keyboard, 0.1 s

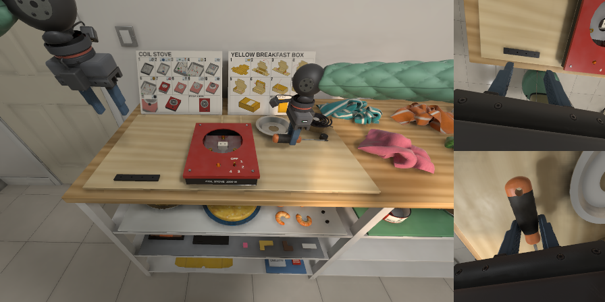R 234 396 522, 0 100 0, 1 0 100, 30. L -278 210 395, 3 98 18, 99 -1 -10, 52. Base. Camera 475, 0 66 75, 100 0 0

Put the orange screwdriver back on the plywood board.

R> f11 x30 L> a4 s2 q1
